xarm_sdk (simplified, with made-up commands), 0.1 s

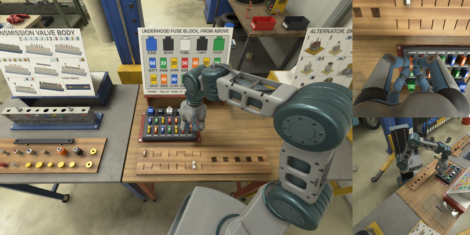R 354 317 104, 0 -1 -100, 26 96 -1, 13, tips 0 -16 156, 16 0 156, 0 16 156, -16 0 156. Base. Head 29 54. Camera 4 199 675, 51 28 -81, 48 -88 0
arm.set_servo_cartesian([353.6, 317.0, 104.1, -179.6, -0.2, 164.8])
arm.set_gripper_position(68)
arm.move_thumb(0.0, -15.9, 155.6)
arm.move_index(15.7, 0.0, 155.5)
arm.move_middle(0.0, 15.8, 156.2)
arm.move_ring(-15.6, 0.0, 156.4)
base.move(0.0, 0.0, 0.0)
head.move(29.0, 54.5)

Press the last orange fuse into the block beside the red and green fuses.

arm.set_servo_cartesian([356.6, 320.2, 99.4, -180.0, 0.1, 164.8])
arm.set_gripper_position(0)
arm.move_thumb(0.0, -5.9, 150.5)
arm.move_index(-1.0, 0.0, 146.1)
arm.move_middle(0.0, -2.5, 145.4)
arm.move_ring(3.4, 0.0, 145.6)
